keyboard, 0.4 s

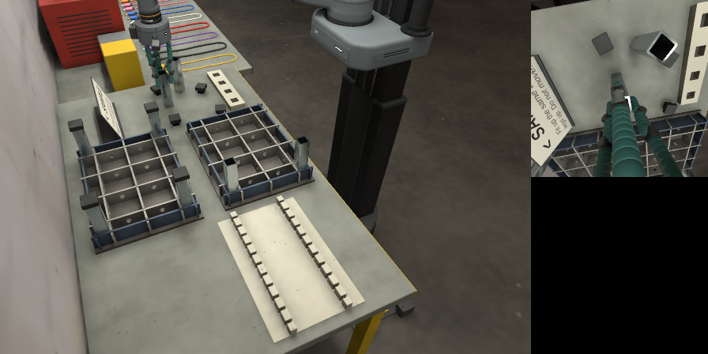R -343 675 1171, 0 100 0, 53 0 85, 36. Base. Camera 783, 0 70 72, 100 0 0

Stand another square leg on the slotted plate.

> d2 r27 s3 x36
